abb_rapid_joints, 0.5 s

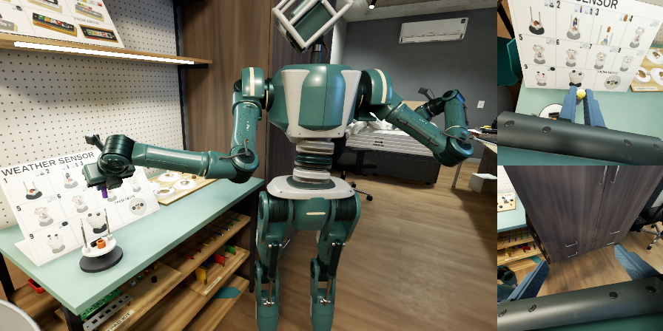R joints -42 41 78 114 113 -89 116, 265 -489 342, 70 48 -53, 66 -72 22, 110. L joints -54 1 110 86 -85 77 -59, -175 649 223, 56 54 -63, 69 -72 0, 13. Torso joints 491. Base. Camera -868 270 504, 95 -5 -31, -5 -100 1
T_ROB_R: MoveAbsJ [-41.9,40.9,78.3,113.5,113.2,-88.6,115.7], vmax, fine, tool0;
T_ROB_R: g_MoveTo 110.0;
T_ROB_L: MoveAbsJ [-54.4,1.4,109.8,85.9,-84.5,77.3,-59.3], vmax, fine, tool0;
T_ROB_L: g_MoveTo 13.1;
Set_torso [491.0];
Set_base [0.0,0.0,0.0];

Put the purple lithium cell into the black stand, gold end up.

T_ROB_R: MoveAbsJ [-41.9,40.9,78.4,113.5,113.2,-88.7,115.8], vmax, fine, tool0;
T_ROB_L: MoveAbsJ [-54.7,3.5,109.9,73.5,-85.3,75.9,-66.2], vmax, fine, tool0;
T_ROB_L: g_MoveTo 0.0;
